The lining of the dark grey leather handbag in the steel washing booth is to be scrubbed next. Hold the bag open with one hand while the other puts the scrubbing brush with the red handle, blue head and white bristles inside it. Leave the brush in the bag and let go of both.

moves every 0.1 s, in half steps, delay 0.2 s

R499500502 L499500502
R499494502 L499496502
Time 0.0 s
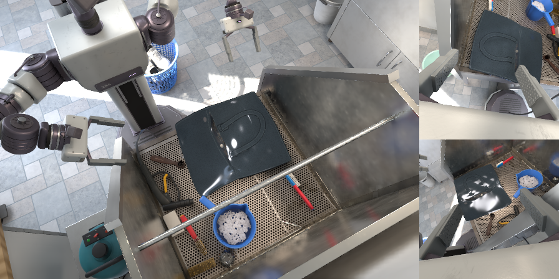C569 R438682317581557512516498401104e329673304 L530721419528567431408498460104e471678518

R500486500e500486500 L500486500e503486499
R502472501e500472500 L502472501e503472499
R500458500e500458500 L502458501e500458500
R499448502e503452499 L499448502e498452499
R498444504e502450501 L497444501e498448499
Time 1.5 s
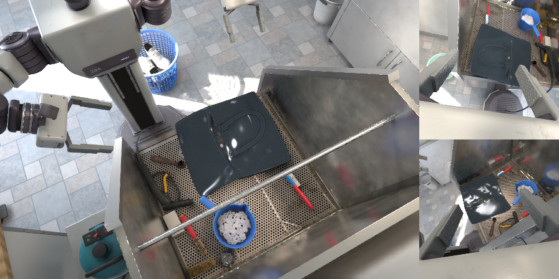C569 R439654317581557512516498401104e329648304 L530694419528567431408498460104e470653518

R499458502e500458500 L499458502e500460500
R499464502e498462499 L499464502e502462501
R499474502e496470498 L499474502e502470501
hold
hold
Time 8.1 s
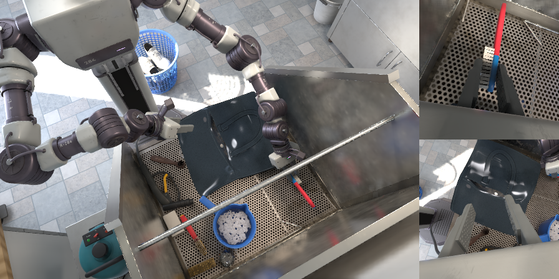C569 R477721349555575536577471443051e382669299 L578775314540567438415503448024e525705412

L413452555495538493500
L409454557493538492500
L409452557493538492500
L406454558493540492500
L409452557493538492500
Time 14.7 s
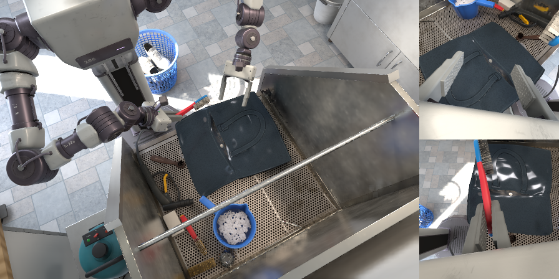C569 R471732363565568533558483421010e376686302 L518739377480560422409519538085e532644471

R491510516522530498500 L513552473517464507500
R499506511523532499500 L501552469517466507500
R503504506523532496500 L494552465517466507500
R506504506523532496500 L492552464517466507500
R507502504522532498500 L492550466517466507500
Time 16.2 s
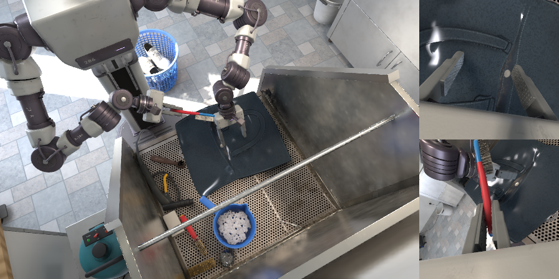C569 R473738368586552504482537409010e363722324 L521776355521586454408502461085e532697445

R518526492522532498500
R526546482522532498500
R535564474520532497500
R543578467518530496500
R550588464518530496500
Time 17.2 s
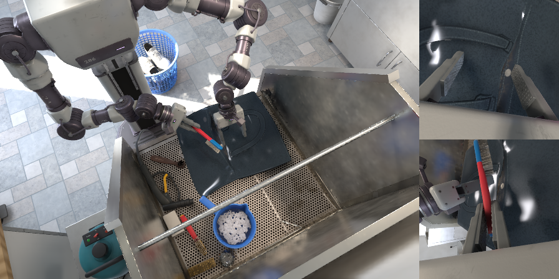C569 R488761360583552481448563442010e365743360 L521776356520587454408501461085e532697445

hold
hold
R499498502
R501496503
hold
hold
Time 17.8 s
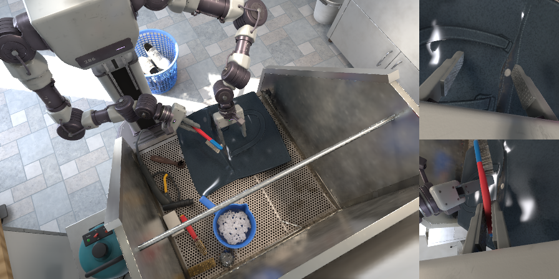C569 R488761360584552481448563442010e365743360 L521776356520587454408501461085e532697445

hold
L498510499
L498524499
L497532501
L499530502
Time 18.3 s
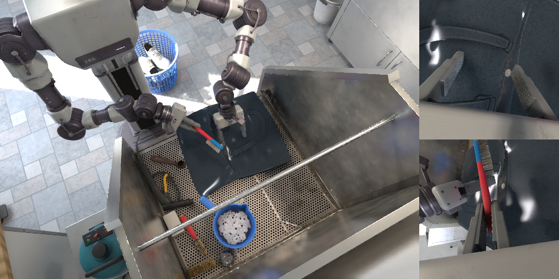C569 R488760360584552481448563442010e365743360 L521778355520587454408501461085e532697445

L497518501
hold
hold
hold
hold
hold
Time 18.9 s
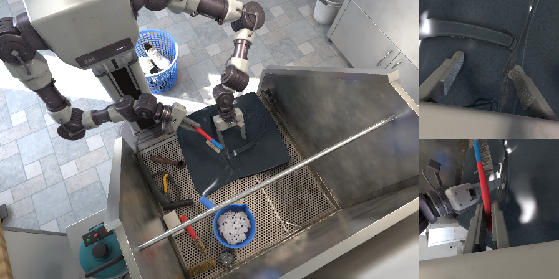C569 R488760360584552481448563442010e365743360 L521783355521586454408501461085e530700445

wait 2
L496502500
L496506500
L497510501
L499510502
L497512501
L497512501
R497500501 L497514501
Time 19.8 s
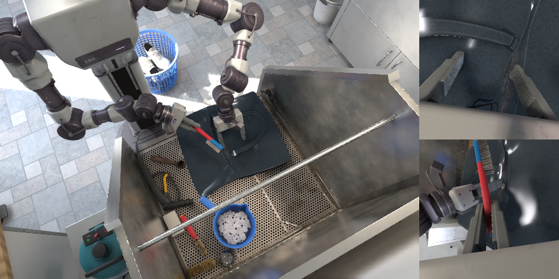C569 R488760360584552481448563442010e365743360 L521785355521586454408502461085e530701445

L497516501
L497498501500500500500
hold
R501498498
hold
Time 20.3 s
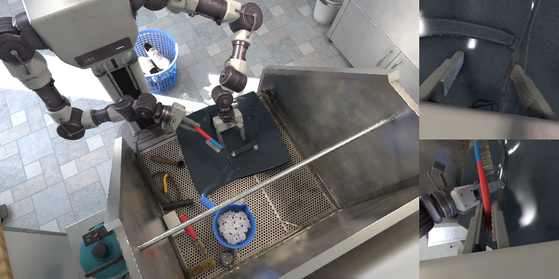C569 R488761360584552481448563442010e365743360 L521785355522586454408503461085e529702445

hold
hold
L502506501498500504489
L508510502500500504490
L512510502501500503490
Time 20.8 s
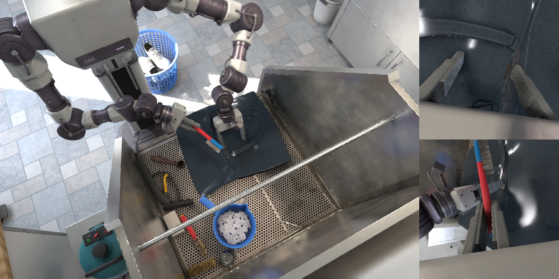C569 R488760360584552481448563442010e365743360 L521785355522586454408503461085e529702445

L514510503499500502490
L518510505499500502490
L519512506499500502490
L519512506502500501490
L518514508502500501490
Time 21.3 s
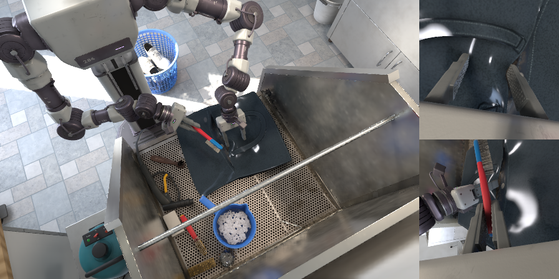C569 R488760360584552481448563442010e365743360 L524786356521586454408502461065e530701446

L518514508501500503490
L518516508501500503490
L517516507501500503490
L516516509502500501490
L511516506502500501490
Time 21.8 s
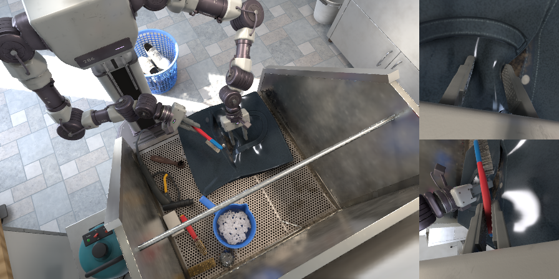C569 R488760360584551481448563442010e365743360 L528787357521586454408501461046e530700447

L506514506502500501490
L502514505501500503490
L502514505501500503490
L502512505502500501490
L500512504502500501490
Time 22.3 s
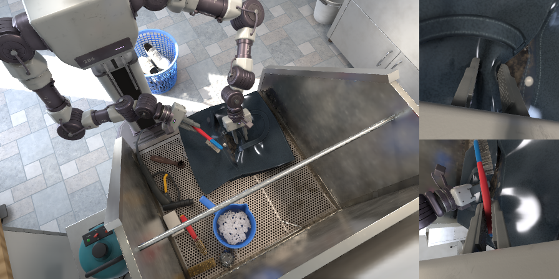C569 R488760360584552481448563442010e365743360 L530787357521586453408501461032e530700447

L497512505502500501490
L495510504502500501490
L495510504502500501490
L494510503501500503490
L493510505501500503490
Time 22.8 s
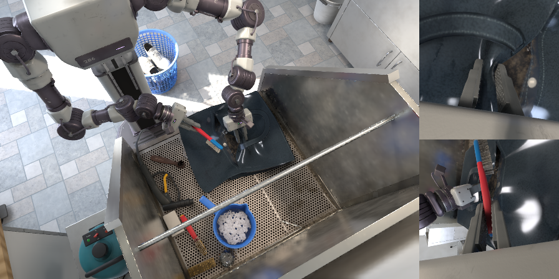C569 R488760360584552481448563442010e365743360 L531788357521586453408502461022e530699447

L493510505501500503490
L494510503502500501490
L494510503502500501491
L494510503502500501491
L494510503501500503491
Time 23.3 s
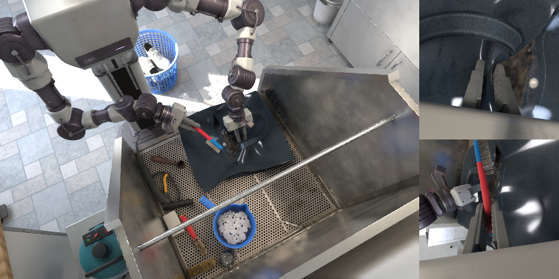C569 R488760360584552481448563442010e365743360 L531788357521586453408502461018e530699448

L494510503503500504492
hold
hold
hold
L494506503
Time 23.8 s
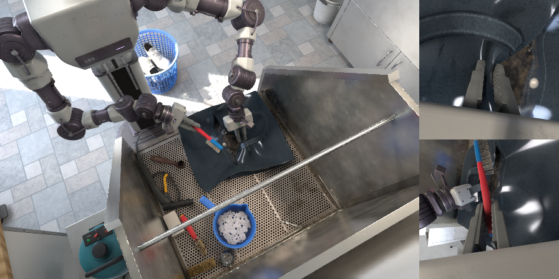C569 R488760360584552481448563442010e365743360 L531788357521586453408501461017e530699447

L494500503
L490494506
L488486509
R498502504 L483476514
R501506507 L480468519500500500500
R507516513500498500500 L478462524500498500500
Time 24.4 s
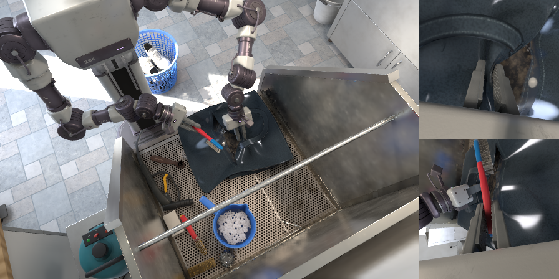C569 R488760360584552481448563442010e365743360 L530786358521586454408501461016e531698448

R514526519 L477462526500496500500
R519534524500496500500 L476464528500492500500
R522540526 L474468527500488500500
R518542526 L475468529500486500500
R512540527500498500500 L473468528500484500500
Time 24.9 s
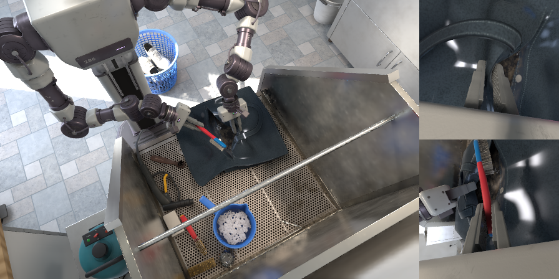C569 R491766364584552483449563441010e368743362 L525777363522586454409501458015e533693452

R503538527 L471468532500484500500
R497536526 L473472528502484501490
R495524518 L482480520
R496508507 L492492507499496502500
L497498501499500502495
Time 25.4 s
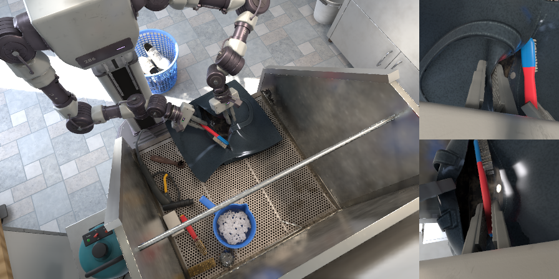C569 R494777371584552484450563440010e370744367 L519769371529586458416502446012e533690452

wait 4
L497498501
hold
R497500501
hold
hold
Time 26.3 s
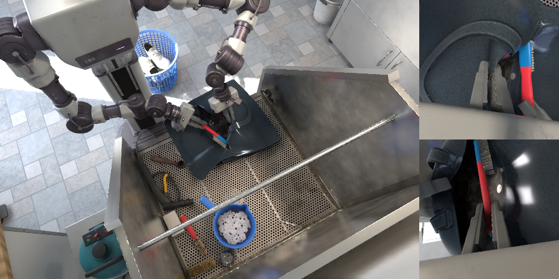C569 R494777371584552484450562440010e370744368 L519769372529586459416502446007e534690452

hold
Re505494478
Re511490463
R502502501e515490465
R512510507501496498500
R526514514504494497500
R536512522505492496500
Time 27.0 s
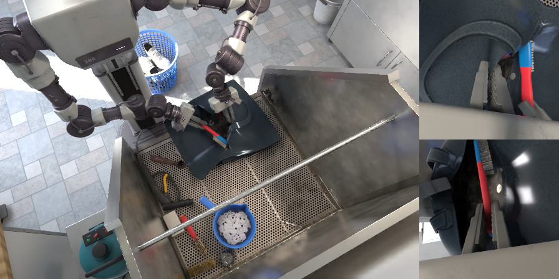C569 R494778371584552484450562440010e372743362 L519769372529586459416502446007e534690452

R541504525506492494500
R541502525505492496500
R539502524506492497500
R538502523505492498500
R536500522504492497500
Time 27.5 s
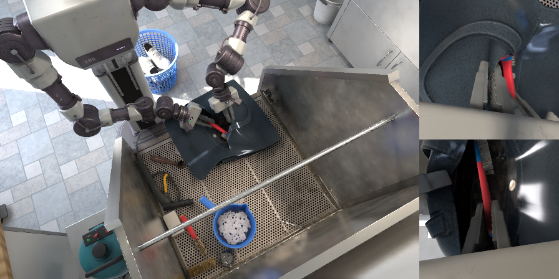C569 R502780375586549490455566439010e379742363 L519769372529586459416502446007e534690452

R536500522504492497500 L496496500499500502500
R529500518504494497500
R515500510 L496498500
hold
hold
